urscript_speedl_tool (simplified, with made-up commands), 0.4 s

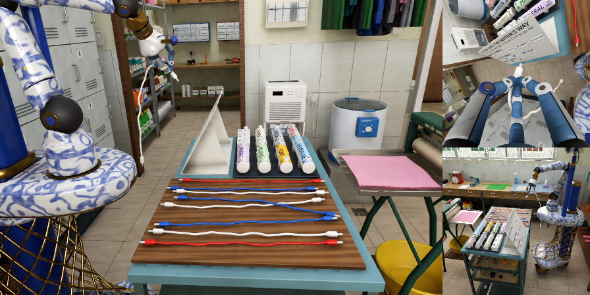R -188 125 1071, 31 78 55, -73 56 -38, 0, tips 0 -8 148, 5 3 147, -8 6 148. Base. Camera 1345, -1 37 93, 100 4 0

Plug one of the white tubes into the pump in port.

speedl(in_tool([0.000, 0.000, 0.000, 0.00, 0.00, 0.00]), a=5)
rq_move(255)
set_thumb([0.000, 0.000, 0.000])
set_index([0.000, 0.000, 0.000])
set_middle([0.000, 0.000, 0.000])
set_base([0.000, 0.042, 0.000])
